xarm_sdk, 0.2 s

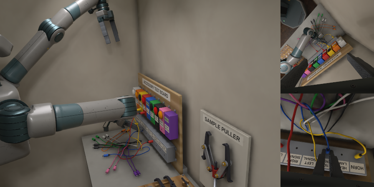R 755 -29 950, 76 -27 -59, 34 94 0, 12. L 698 89 1485, 13 -19 -97, 82 57 0, 128. Base. Camera -49 -1100 1572, 59 76 -28, 78 -62 -6
right.set_servo_cartesian([755.4, -29.2, 950.1, -179.8, 53.8, 160.6])
right.set_gripper_position(82)
left.set_servo_cartesian([697.7, 89.3, 1485.4, -180.0, 13.3, 125.0])
left.set_gripper_position(850)
base.move(0.0, 0.0, 0.0)

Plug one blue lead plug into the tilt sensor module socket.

right.set_servo_cartesian([766.0, -33.6, 950.8, -179.9, 53.9, 160.5])
right.set_gripper_position(3)
left.set_servo_cartesian([696.8, 89.2, 1485.7, -180.0, 13.3, 125.0])
base.move(-0.1, 0.0, 0.0)
